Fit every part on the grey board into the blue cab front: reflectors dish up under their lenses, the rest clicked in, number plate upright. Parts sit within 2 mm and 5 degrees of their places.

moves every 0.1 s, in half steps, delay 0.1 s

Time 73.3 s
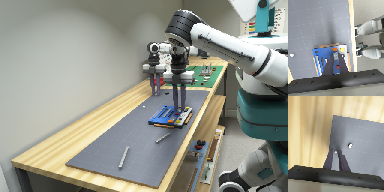C518 R511600557500600500591500458021e584544569 L534597483500600500591500458018e528507411

R500502500
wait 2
R500500500500500500479 L500502500500500500510
L500502500500500500505
hold
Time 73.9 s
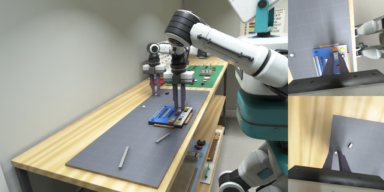C518 R511600557500600500591500458013e584544569 L534597483499600500591501458018e528507411

hold
hold
hold
R500496500 L500494500
R500478500e500482502 L500478500
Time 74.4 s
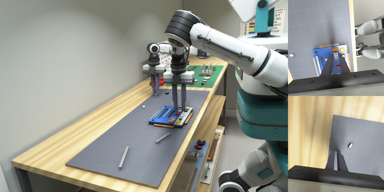C518 R511601557500600500591500458011e584544569 L534598483500600500591500458023e527507411

R500462500 L498462500
R500470500 L500472500
L500492500
L500500500
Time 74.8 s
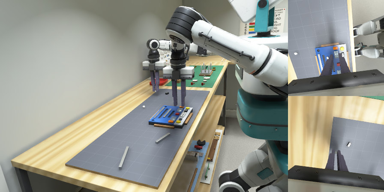C518 R511595557500600500591500458011e584541569 L534592482500600500591501458023e528504410

hold
R502498496 L500498496500504500540
R504482482 L492494482500518500540
R505468460 L483490462500536500540
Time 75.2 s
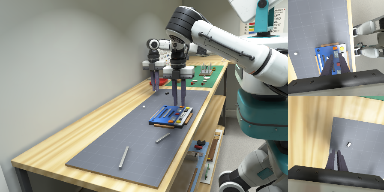C518 R511594557500600500591500458011e584540569 L534592482500600500589500455023e528504408

R506476432 L470492437500562500540
R510492410 L462496415498582500540
R513500402 L458500407498588498537e478520405
R513500402 L458500405498590498500e485520402
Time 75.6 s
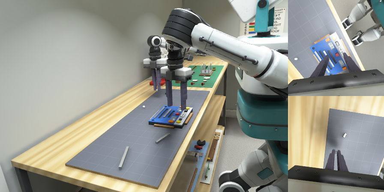C518 R513590543500600500591500458011e582540568 L528590469499600500563501422070e524507396

R513500402 L460502407500590500500e492526404
R513502402 L460502407500590500500e500528406
R513502402 L458502407498590500500
R512504404 L460506409498590500500
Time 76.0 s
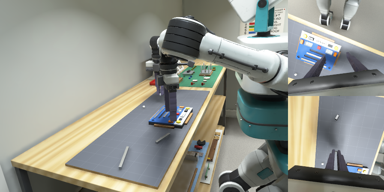C518 R516590522500600501591500458011e576540563 L519590448500600501500501400088e522512373

R510510412e467496469 L464512417498582500500
R510514426e471500473 L468518429498568502500
R507512448 L477520451498548502500
R505512468 L487518470498530500500
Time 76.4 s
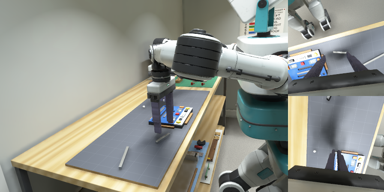C518 R519592503500600501591500458011e569540556 L511593430500600501443501418088e525519356

R502510486 L494512486498516500500
hold
hold
R500500500 L500500500
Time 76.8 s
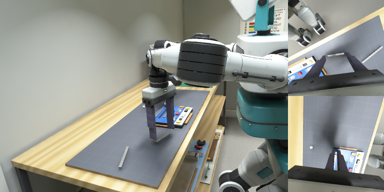C518 R519594498500600500591500458011e567541554 L509595426500600500431500428088e526521353

R500502500
R502508500 L502506500
R502514498 L502510500
R502516498 L502514500
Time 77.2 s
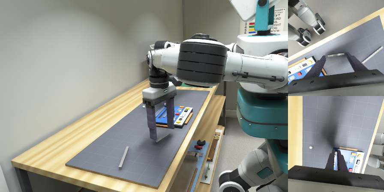C518 R519596498500600500591500458011e567542554 L509596426500600500431500427088e525522353

R500516500 L500516500
R500522502 L500514500
R500524500 L500512500
R500516500 L498510500
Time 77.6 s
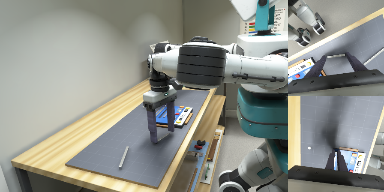C518 R519597498499600500591501458011e567543555 L510599426500600500431500427088e525523353

R500504500 L498508500
R500502500
hold
L500500500
hold
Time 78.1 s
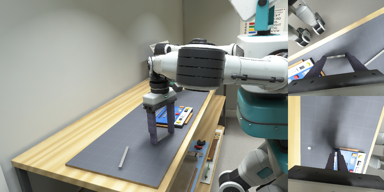C518 R519597498500600500591500458011e567543554 L509600426500600500431500427088e525523353

R500502500500500500510 L500500500500500500460
R500502500500500500508 L500500500500500500460
L500502500500500500460
hold
L500500500500500500490
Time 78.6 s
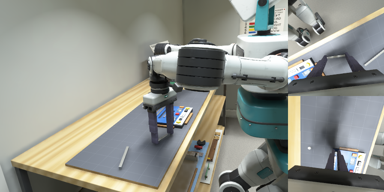C518 R519597498500600500591500458017e567543554 L509600426500600500431500427077e525523353

R500500500 L500500500500500500490
L500500500500500500490
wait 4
R500476500500500500504 L500478500
R498456502 L500456504500498500500
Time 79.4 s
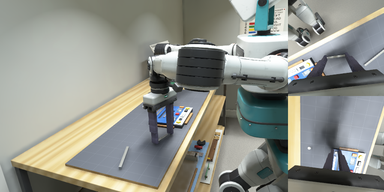C518 R519598498500600500591500458019e567543554 L509600426500600500431500427076e525523353

R486464506 L507456524500494500500
R472488513 L515468552500490500500
R451498523 L524480585500484500500e478472579
R437500530 L535488611500480500500e475474607
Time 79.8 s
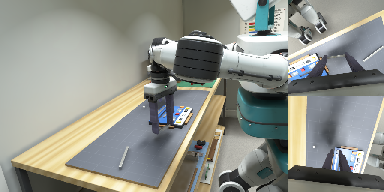C518 R515591500500600500591500458023e565540552 L512591434500600500436500423076e522518363

R431502532 L537498623500476500500e479480619
R431506532 L537504623502476500500e489486618
R437512530 L533508611504478500500
R445516525 L528512593504482500500
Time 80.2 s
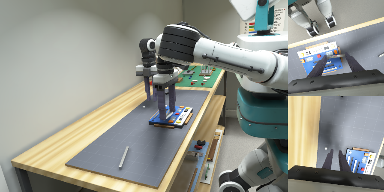C518 R502591506501600500591499458023e562539548 L519591457500600499448499414076e519514383

R460516517 L520514568502488500500
R476516511 L513512542502492500500
R488510504 L506508518
R496504502 L500502504
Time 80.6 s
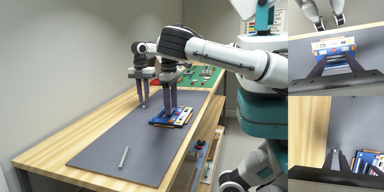C518 R493595510501600500591499458023e559540543 L524594473500600500458500409076e520516399

hold
hold
R500506500 L500508500
R498510500 L500516500
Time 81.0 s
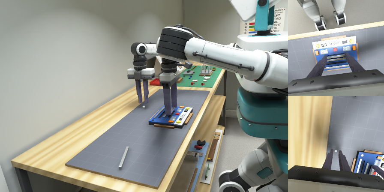C518 R492595510500600500591500458023e559540543 L523594473500600500458500409076e520516399

R498514500 L500516500
R500516500 L500516500
R500514500 L500522500
R500512500 L500524500
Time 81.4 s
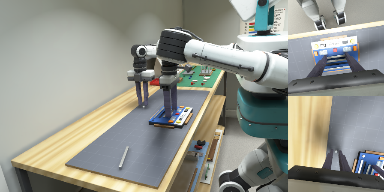C518 R492598510500600500591500458023e559542543 L523597473500600500458500409076e519518399

R500512500 L500516500
R498510502 L500504500
R498504502 L500502500
hold
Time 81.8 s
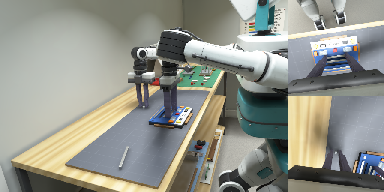C518 R492601510500600500591500458023e559543543 L523597473500600500458500409076e519518399

hold
hold
R500500500500502502478 L500502500500502500510
L500502500500502500507
R500500500500500500500
